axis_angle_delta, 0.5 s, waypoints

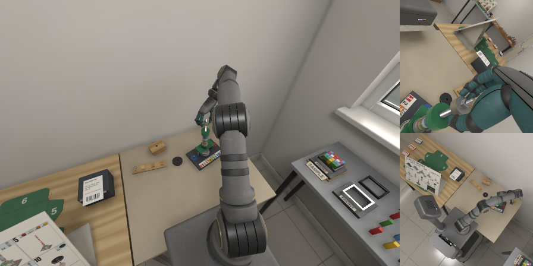R 485 -111 238, -3 3 -100, -20 98 3, 33, tips 13 17 105, 18 62 106, 3 62 105. Base. Camera 12 126 750, 62 -27 -74, -40 -92 0

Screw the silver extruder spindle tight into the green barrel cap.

position: 0.0 -0.1 0.0; rotation: -0.03 0.00 -1.00 0.9; gripper: 1.8; thumb: -0.1 0.4 0.0; index: 0.0 -0.9 -0.1; middle: 0.0 -1.1 0.0
base: 0.0 0.0 0.0
